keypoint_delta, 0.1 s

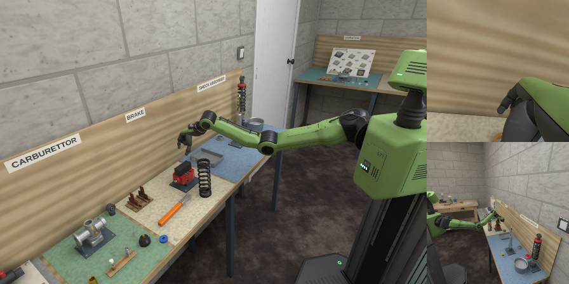R -170 608 1040, -31 94 -17, -58 -4 82, 38, tips 15 10 124, 15 84 125, 6 43 75, -10 40 66. Base. Camera 768, -2 48 88, 100 3 0

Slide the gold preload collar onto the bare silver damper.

R517541539482498502488494516t500500500i500500500m501500500r500500500 B500500500
